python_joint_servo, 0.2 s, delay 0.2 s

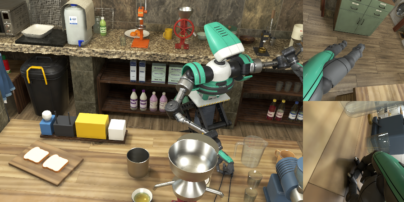R joints 61 50 -46 74 64 -48 -45, 687 -360 0, 41 -35 -84, 66 75 1, 1, tips 17 35 106, 19 57 107, 7 44 69, -10 40 62, -21 39 56. L joints 109 75 -60 120 74 -94 132, 500 288 334, 63 -51 -58, -38 -86 34, 48, tips 69 -87 87, 34 -144 97, 5 -157 98, -23 -148 94, -49 -123 83. Torso joints 234. Base. Camera 1586 -1233 1209, -76 36 -54, 41 91 3
right.servo_j([1.066, 0.877, -0.805, 1.300, 1.117, -0.843, -0.789])
right.gripper.move(0.001)
right.move_thumb(0.017, 0.035, 0.106)
right.move_index(0.019, 0.057, 0.107)
right.move_middle(0.007, 0.044, 0.069)
right.move_ring(-0.010, 0.040, 0.062)
right.move_little(-0.021, 0.039, 0.056)
left.servo_j([1.904, 1.307, -1.055, 2.093, 1.300, -1.640, 2.305])
left.gripper.move(0.048)
left.move_thumb(0.069, -0.087, 0.087)
left.move_index(0.034, -0.144, 0.097)
left.move_middle(0.005, -0.157, 0.098)
left.move_ring(-0.023, -0.148, 0.094)
left.move_little(-0.049, -0.123, 0.083)
torso.move(0.234)
base.move(0.000, 0.000, 0.000)

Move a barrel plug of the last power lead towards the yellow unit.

right.servo_j([1.098, 0.895, -0.831, 1.313, 1.133, -0.856, -0.775])
right.gripper.move(0.000)
right.move_thumb(0.021, 0.055, 0.094)
right.move_index(0.023, 0.039, 0.095)
right.move_middle(0.007, 0.044, 0.065)
right.move_ring(-0.010, 0.041, 0.057)
right.move_little(-0.021, 0.040, 0.053)
left.servo_j([1.910, 1.304, -1.052, 2.090, 1.302, -1.646, 2.304])
left.move_index(0.034, -0.146, 0.093)
left.move_little(-0.049, -0.124, 0.082)
torso.move(0.232)
